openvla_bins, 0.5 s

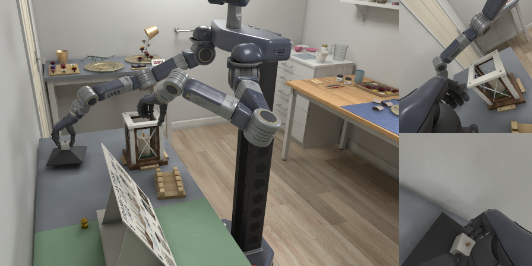R -576 48 1542, -2 91 42, -98 5 -17, 29, tips 16 24 125, 21 69 128, 4 68 128, -12 81 122, -27 82 109. L -164 -54 1319, -15 81 56, 63 52 -58, 44, tips 15 -17 124, 21 -77 125, 4 -76 125, -13 -77 121, -28 -79 109. Base. Camera 1647, 2 -91 -42

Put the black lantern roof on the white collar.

129 120 124 128 128 128 39 128 128 128 128 128 128 128 128 128 128 128 128 128 128 128 128 128 128 128 128 128 117 128 128 128 128 128 128 128 128 128 128 128 128 128 128 128 128 128 128
